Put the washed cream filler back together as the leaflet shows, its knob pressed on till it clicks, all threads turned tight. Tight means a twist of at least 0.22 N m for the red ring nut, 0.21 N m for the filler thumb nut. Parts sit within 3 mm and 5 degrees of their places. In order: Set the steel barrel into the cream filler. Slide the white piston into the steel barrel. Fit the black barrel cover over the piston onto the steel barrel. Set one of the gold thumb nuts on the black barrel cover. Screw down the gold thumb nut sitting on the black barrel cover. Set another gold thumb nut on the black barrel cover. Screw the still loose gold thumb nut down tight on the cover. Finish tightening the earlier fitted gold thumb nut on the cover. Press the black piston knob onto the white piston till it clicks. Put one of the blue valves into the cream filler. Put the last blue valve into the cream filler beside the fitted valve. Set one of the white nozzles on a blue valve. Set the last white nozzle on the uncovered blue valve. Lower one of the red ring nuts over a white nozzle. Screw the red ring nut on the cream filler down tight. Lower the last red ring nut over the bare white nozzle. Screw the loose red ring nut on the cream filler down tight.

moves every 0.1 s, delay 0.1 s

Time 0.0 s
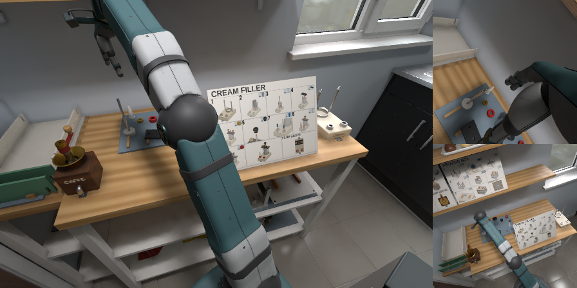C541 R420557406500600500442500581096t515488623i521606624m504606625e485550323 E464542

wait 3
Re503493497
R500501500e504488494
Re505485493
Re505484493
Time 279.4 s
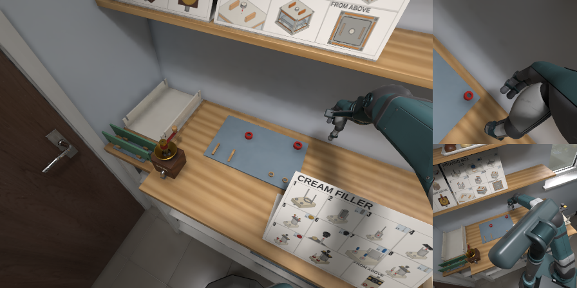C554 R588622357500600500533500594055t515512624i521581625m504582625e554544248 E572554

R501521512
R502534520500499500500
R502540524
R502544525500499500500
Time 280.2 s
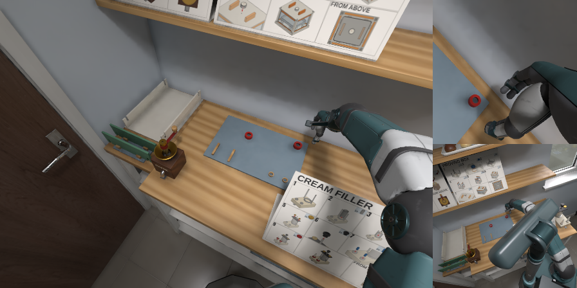C554 R589650373500600499531501595055t515512624i521581625m504582625e559560266 E572554

R502544526
R502544526501499500500
R502542524501499500500
R502534519
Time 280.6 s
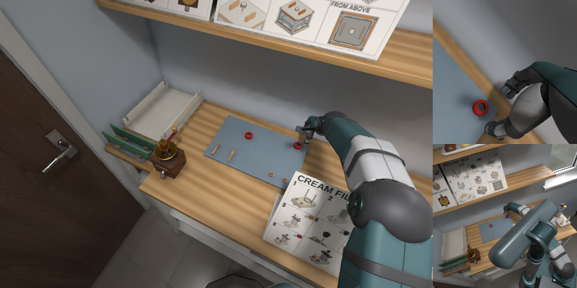C554 R590671385500600499529501596055t515512624i521581625m504582625e562582279 E572554

R502523514
R501511507
hold
R500500500
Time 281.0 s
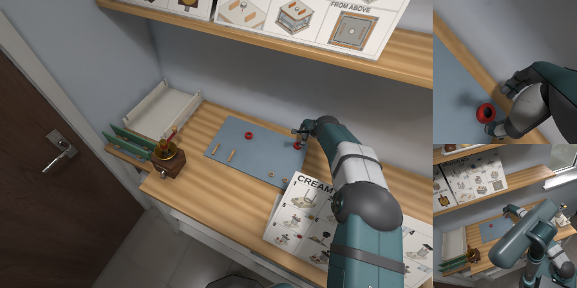C554 R591677389500600500529500596055t515512624i521581625m504582625e562590282 E572554

hold
R500501500t500503500i500497500m500497500
R502509502t500505500m500499500
R503518504t500503500m500497500
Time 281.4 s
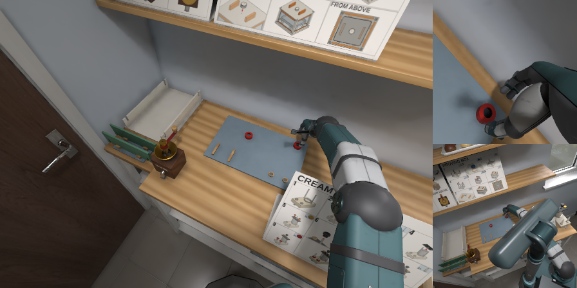C554 R591678389500600500529500596052t515513624i521580625m504581625e562590282 E572554

R503524503t500503500i500498500m500499500
R502524502t500499500i500500501m500501500
R501521500t500499500m500499500
R500517500t500499500
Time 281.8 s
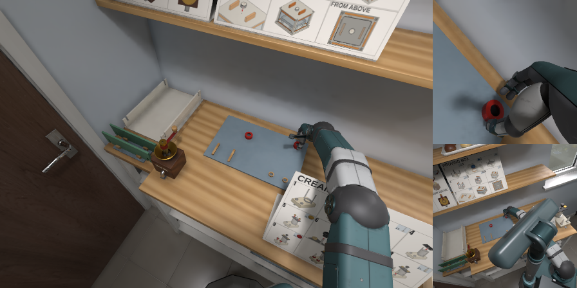C554 R592687390500600500529500596049t515515624i521579626m504580625e563598284 E572554

R500510500i500499499
hold
hold
hold
hold
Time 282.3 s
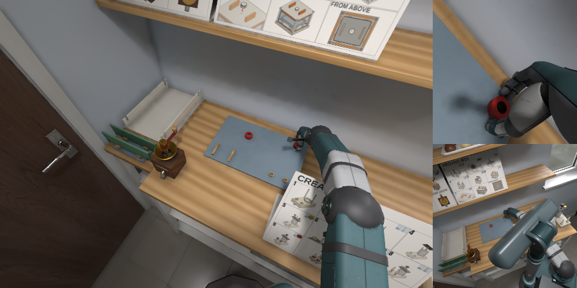C554 R592691390500600500529500596048t515515624i521578625m504578625e563601285 E572554

hold
Rt500505500i500495500m500496500
hold
Rm500496500
Rt500504500i500496500m500496500
Rt500504500i500496500m500496500
